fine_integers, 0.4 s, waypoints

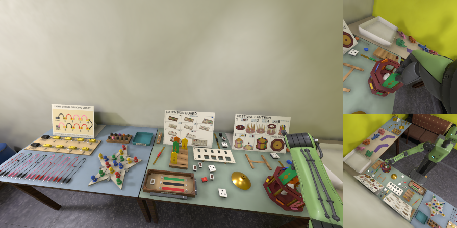R 497 -564 1048, 7 -3 -100, -16 -99 1, 0, tips 15 39 125, 24 52 126, 7 55 125, -10 43 56. Base. Camera 138 9 1583, 81 8 -58, 10 -99 0
49698,-56362,104787,31090,-2503,1105,0,1527,3918,12468,2435,5155,12599,691,5457,12506,-983,4327,5602,0,0,0

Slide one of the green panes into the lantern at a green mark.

49694,-56374,98618,31092,-2502,1095,0,2064,5869,11703,2268,4639,12363,552,4702,12135,-982,4334,5604,2,0,-2
